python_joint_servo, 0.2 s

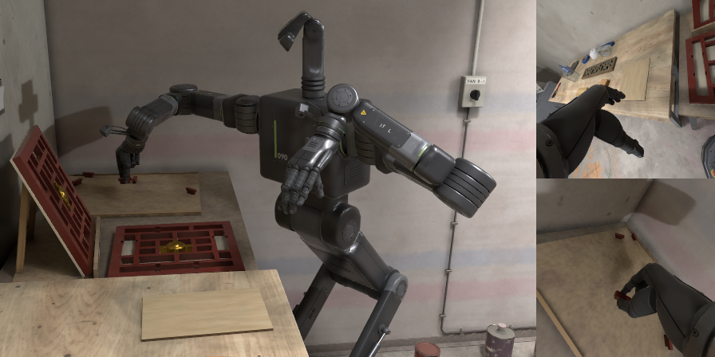R joints 85 94 -85 126 60 -110 132, 293 -513 940, 6 1 -100, -23 -97 -2, 1, tips 16 35 125, 17 57 126, 6 45 63, -10 42 56, -22 42 51. L joints 78 69 -39 142 80 -104 64, 337 254 1081, 0 0 -100, -100 0 0, 96, tips 15 12 123, 21 -106 124, 4 -106 125, -13 -107 122, -28 -104 102. Torso joints 274. Base. Camera 1240 1021 1497, -69 -66 -30, -70 72 2
right.servo_j([1.488, 1.640, -1.492, 2.192, 1.053, -1.913, 2.304])
right.gripper.move(0.001)
right.move_thumb(0.016, 0.035, 0.125)
right.move_index(0.017, 0.057, 0.126)
right.move_middle(0.006, 0.045, 0.063)
right.move_ring(-0.010, 0.042, 0.056)
right.move_little(-0.022, 0.042, 0.051)
left.servo_j([1.361, 1.202, -0.674, 2.472, 1.403, -1.810, 1.110])
left.gripper.move(0.096)
left.move_thumb(0.015, 0.012, 0.123)
left.move_index(0.021, -0.106, 0.124)
left.move_middle(0.004, -0.106, 0.125)
left.move_ring(-0.013, -0.107, 0.122)
left.move_little(-0.028, -0.104, 0.102)
torso.move(0.274)
base.move(0.000, 0.000, 0.000)

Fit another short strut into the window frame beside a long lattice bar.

right.servo_j([1.488, 1.479, -1.474, 2.259, 1.070, -1.955, 2.359])
right.gripper.move(0.000)
right.move_thumb(0.018, 0.048, 0.121)
right.move_index(0.018, 0.043, 0.121)
left.servo_j([1.357, 1.204, -0.675, 2.473, 1.401, -1.806, 1.110])
